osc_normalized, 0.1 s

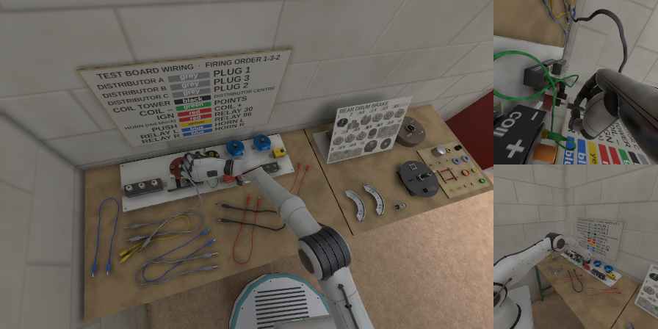R 810 486 128, 74 59 -31, -58 80 13, 0, tips 23 53 155, 26 80 156, 9 64 89, -14 61 80, -31 59 73. Base. Camera 360 365 989, 43 -14 -89, -9 -99 11

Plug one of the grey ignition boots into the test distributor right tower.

[-0.001, 0.000, -0.013, 0.000, 0.000, 0.000, 0.99, 0.000, 0.000, 0.000, 0.000, 0.000, 0.000, 0.000, 0.000, 0.000, 0.000, 0.000, 0.000, 0.000, 0.000, 0.000, 0.000, 0.000, 0.000]
